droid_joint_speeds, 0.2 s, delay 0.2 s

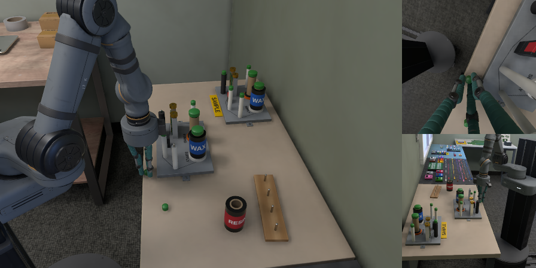R joints 73 -87 27 140 -4 15 70, 348 -88 15, 1 0 -100, 86 51 1, 17. Torso joints 712. Base. Camera 11 -723 718, 52 58 -62, 75 -66 0

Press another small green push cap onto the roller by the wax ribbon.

[0.02, -0.02, 0.01, -0.02, 0.00, 0.01, 0.00, 0.94, 0.001, 0.000, 0.000, 0.00]
